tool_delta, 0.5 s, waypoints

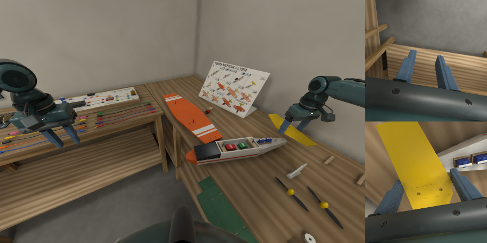R 481 374 416, -2 100 1, -99 -1 -17, 80. L -366 297 276, 0 100 1, -92 1 -40, 34. Base. Head 0 38. Camera 495, 0 62 79, 100 0 0

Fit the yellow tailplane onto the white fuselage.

R509508510501501501499 L500500500 B500500500
